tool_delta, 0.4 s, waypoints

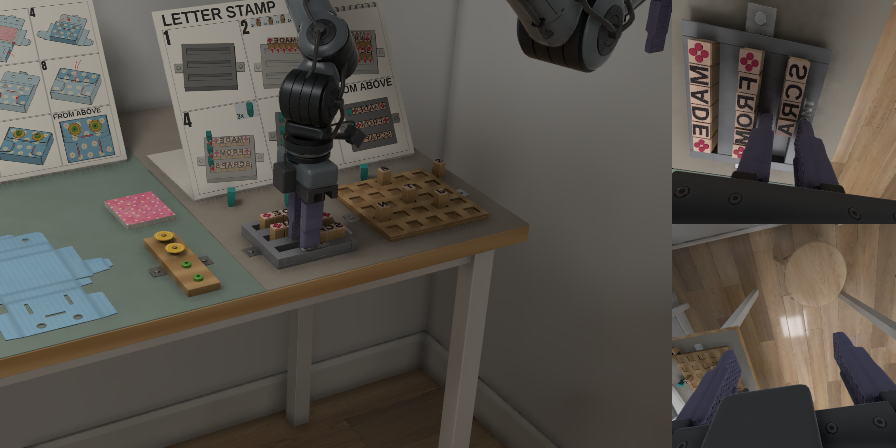R 494 477 1452, 0 100 0, 51 0 -86, 94. L -9 760 1422, 0 100 0, 51 0 -86, 24. Base. Camera 794, 2 46 89, 100 -5 0

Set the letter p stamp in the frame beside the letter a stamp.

R500500500 L502499484500500500500 B500500500
